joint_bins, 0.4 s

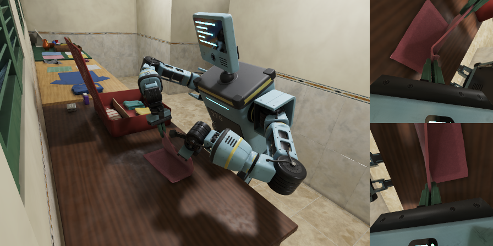R joints 141 30 -108 108 118 -71 -20, 436 -75 104, -17 17 -97, 98 2 -17, 3. L joints 104 51 -69 117 106 -74 3, 434 117 104, -12 -57 -81, -84 -38 39, 4. Torso joints 358. Base. Camera 886 762 654, -51 -74 -45, -84 54 6

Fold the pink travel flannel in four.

111 118 130 91 142 111 101 3 131 117 116 99 138 124 156 9 127 128 128 128
